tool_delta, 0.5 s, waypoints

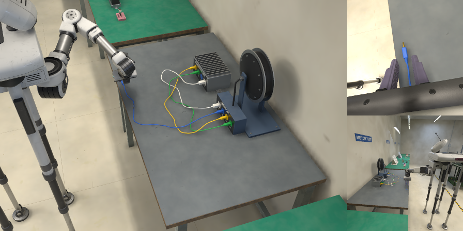R -268 1165 1515, -20 77 61, 95 -1 32, 27. Base. Camera 1222, -1 69 73, 100 1 0

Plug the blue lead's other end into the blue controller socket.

R501499549499500501500 B500500500
